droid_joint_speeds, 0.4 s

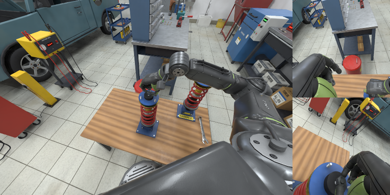R joints 63 58 -56 127 71 -73 24, 420 -160 1033, 0 0 -100, 77 64 0, 7, tips 17 31 107, 18 63 108, 7 43 74, -10 41 66, -22 39 60. L joints 124 18 -61 84 95 -95 71, 405 -35 1402, -8 -36 -93, -98 20 0, 44, tips 15 -6 124, 15 -87 126, 6 -43 74, -10 -40 66, -22 -39 60. Torso joints 459. Base. Camera 96 -27 1423, 60 -22 -77, -34 -94 0

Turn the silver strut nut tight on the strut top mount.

[0.01, -0.05, -0.02, 0.13, -0.30, -0.20, 0.57, 1.00, 0.001, 0.011, -0.007, 0.005, -0.019, -0.008, 0.000, 0.000, -0.009, 0.000, 0.000, -0.010, 0.002, 0.001, -0.010, 0.00, 0.00, 0.00, 0.00, 0.00, 0.00, 0.00, 0.54, 0.000, 0.000, 0.000, 0.000, 0.000, 0.000, 0.000, 0.000, 0.000, 0.000, 0.000, 0.000, 0.000, 0.000, 0.000, 0.000, 0.000, 0.000, 0.000]
